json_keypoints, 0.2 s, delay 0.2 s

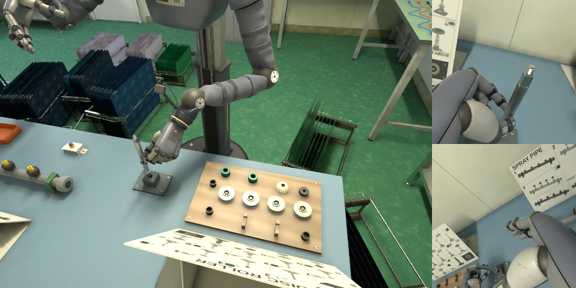R 510 -100 436, -1 90 -44, 93 -15 -33, 96, tips 15 -12 123, 21 106 124, 4 106 125, -13 107 122, -28 104 102. L 549 172 121, 46 -62 -64, -81 -58 -2, 2, tips 15 -34 124, 16 -58 125, 6 -45 63, -10 -43 56, -22 -42 51. Base. Camera 840 617 676, -57 -38 -73, -51 86 -4
{"right": {"points": [511.5, -207.8, 488.2, 456.3, -91.3, 454.7, 564.5, -108.6, 416.8], "thumb": [14.9, -12.1, 123.1], "index": [21.1, 105.7, 124.2], "middle": [3.9, 106.3, 125.3], "ring": [-12.6, 106.7, 121.6], "little": [-28.2, 104.4, 102.2]}, "left": {"points": [493.7, 245.9, 197.6, 539.9, 165.4, 120.7, 558.1, 178.5, 121.3], "thumb": [14.6, -34.3, 123.9], "index": [15.8, -58.1, 125.3], "middle": [6.4, -45.4, 62.6], "ring": [-9.8, -42.8, 56.1], "little": [-21.9, -42.0, 50.6]}, "base": [0.0, 0.0, 0.000]}

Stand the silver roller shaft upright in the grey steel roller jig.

{"right": {"points": [511.3, -207.7, 488.3, 456.0, -91.1, 454.7, 564.3, -108.4, 417.0]}, "left": {"points": [492.5, 245.0, 194.9, 540.0, 166.1, 117.3, 556.2, 177.9, 117.8], "thumb": [17.3, -52.5, 117.5], "index": [18.7, -40.6, 118.5], "middle": [6.3, -45.4, 62.4], "ring": [-10.0, -42.6, 56.0], "little": [-21.4, -41.6, 50.8]}, "base": [-0.2, 0.0, 0.000]}
